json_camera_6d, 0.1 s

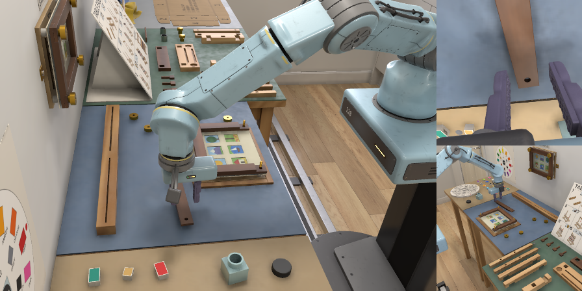R -85 108 890, -6 83 56, 97 -9 23, 35. Base. Camera 640, 6 -82 -56
{"arm": {"position": [-0.085, 0.108, 0.890], "rotation": [-0.237, -0.556, 0.797, 0.970, -0.086, 0.228], "gripper": 0.035}, "base": [0.000, 0.000, 0.000]}

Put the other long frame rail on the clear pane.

{"arm": {"position": [-0.086, 0.111, 0.893], "rotation": [-0.241, -0.557, 0.795, 0.969, -0.085, 0.234], "gripper": 0.035}, "base": [0.000, 0.000, 0.000]}
